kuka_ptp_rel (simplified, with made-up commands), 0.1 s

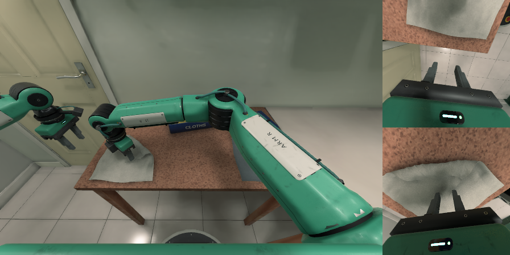R joints 94 -20 -97 72 -84 83 -52, 456 273 32, 0 -1 -100, -60 -80 0, 31. L joints 88 82 -80 112 92 -96 -63, 481 477 94, 1 0 -100, -100 5 -1, 45. Torso joints 500. Base. Head 0 43. Camera 138 3 496, 73 0 -68, 0 -100 0

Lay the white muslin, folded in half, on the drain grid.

R: PTP_REL {A1 -0.43, A2 -0.11, A3 -0.34, A4 -0.26, A5 -0.15, A6 -0.26, A7 -0.06}
